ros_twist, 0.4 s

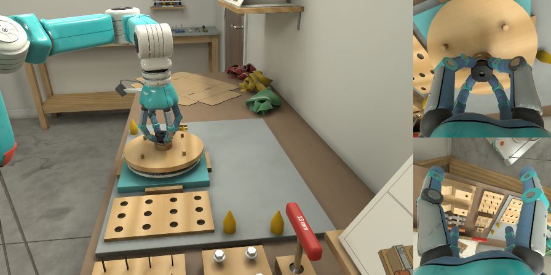R 405 -110 321, 0 0 -100, 0 100 0, 126, tips 0 -73 123, 72 0 123, 0 72 123, -72 0 123. L 362 382 100, 0 0 -100, -85 53 0, 28, tips 0 21 122, 21 0 122, 0 -21 123, -21 0 122. Base. Camera 732 -188 425, -37 82 -45, 92 40 -2

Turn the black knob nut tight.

right_twist: {linear: {x: 0.000, y: 0.000, z: 0.000}, angular: {x: 0.00, y: 0.00, z: 0.00}}
right_gripper: {position: 0.126}
right_thumb: {thumb_x: 0.000, thumb_y: 0.000, thumb_z: 0.000}
right_index: {index_x: 0.000, index_y: 0.000, index_z: 0.000}
right_middle: {middle_x: 0.000, middle_y: 0.000, middle_z: 0.000}
right_ring: {ring_x: 0.000, ring_y: 0.000, ring_z: 0.000}
left_twist: {linear: {x: -0.001, y: 0.000, z: -0.005}, angular: {x: 0.00, y: 0.00, z: 0.15}}
left_gripper: {position: 0.032}
left_thumb: {thumb_x: 0.000, thumb_y: 0.021, thumb_z: 0.008}
left_index: {index_x: 0.036, index_y: -0.003, index_z: 0.013}
left_middle: {middle_x: 0.000, middle_y: -0.039, middle_z: 0.016}
left_ring: {ring_x: -0.039, ring_y: -0.003, ring_z: 0.016}
cmd_vel: {linear: {x: 0.000, y: 0.000}, angular: {z: 0.000}}
